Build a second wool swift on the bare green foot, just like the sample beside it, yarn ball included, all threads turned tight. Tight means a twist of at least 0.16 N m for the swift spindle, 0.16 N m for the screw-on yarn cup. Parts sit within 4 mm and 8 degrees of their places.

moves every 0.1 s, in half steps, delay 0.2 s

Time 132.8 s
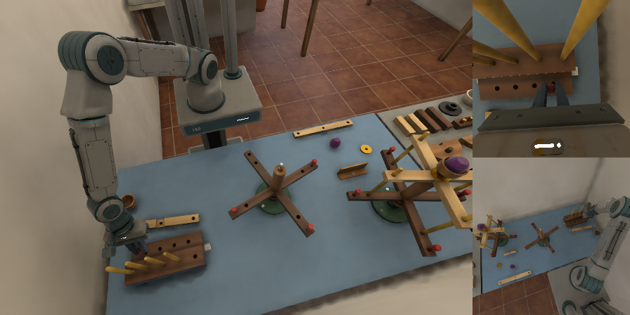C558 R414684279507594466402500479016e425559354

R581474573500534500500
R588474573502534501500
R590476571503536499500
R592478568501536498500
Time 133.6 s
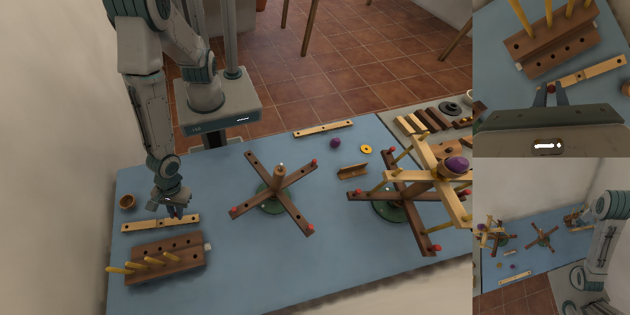C558 R447675307491594467403500524016e462539365

R575488557501528498500
R572490555500528500500
R568490557502526501500
R571490559502526501500e619510574
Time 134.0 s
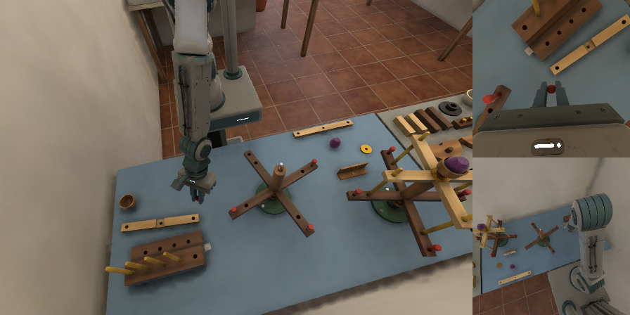C558 R461672317486594470409500542016e480537372

R572490565502528501500
R573490570501530498500e602516596
R577490580501532498500e590516607
R578490585502534501500e581522621
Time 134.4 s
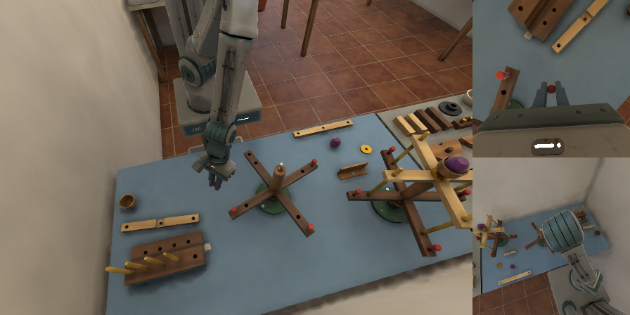C558 R476669331479594474421499561016e509539392

R575490590502534501500e576530632
R574490592502534501500
R567492587501532498500
R554496574501522498500
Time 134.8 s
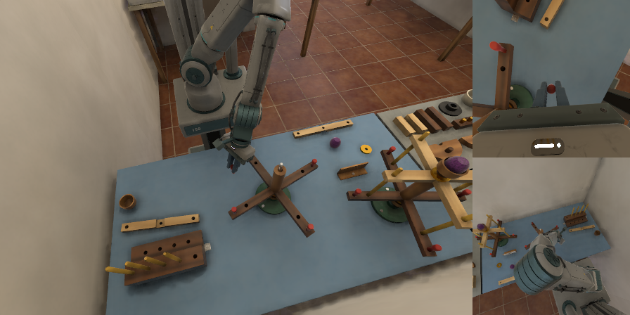C558 R491667348474594479437499578016e524545418

R539502557500514500500
R527506542502506501500
R519508529
R511504517
